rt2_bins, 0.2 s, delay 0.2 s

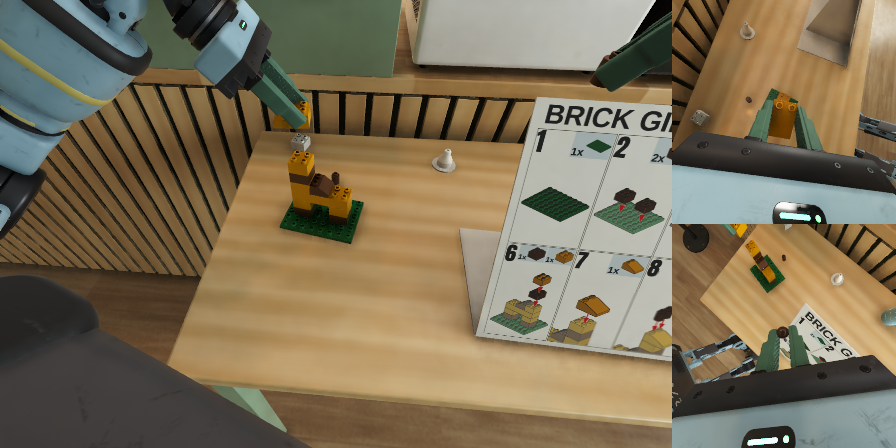R 532 -61 326, 14 48 -87, 96 -28 0, 14. L 543 242 210, 26 -57 -78, -91 -41 -1, 31. Base. Camera 211 32 436, 59 27 -76, 42 -91 0

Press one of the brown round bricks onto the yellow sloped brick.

0 128 128 128 128 128 128 255 128 128 128 128 128 128 255 120 152 120
